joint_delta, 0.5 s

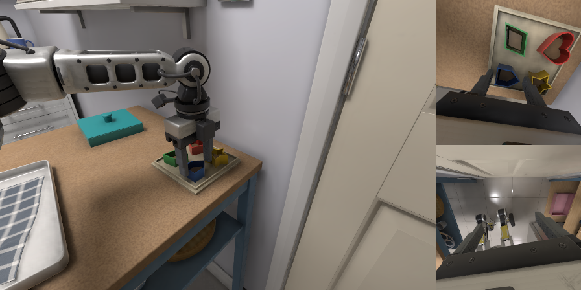R joints 149 52 -122 110 -52 96 -128, 354 -236 182, 0 0 -100, -2 -100 0, 110. L joints 113 55 -108 101 -77 88 -60, 445 269 38, 0 0 -100, 97 -25 0, 63. Torso joints 231. Base. Head 28 31. Camera 119 42 327, 76 40 -52, 47 -88 0

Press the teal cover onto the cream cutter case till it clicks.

R500499500500500500500500 L536556519454469564355497 B500500500
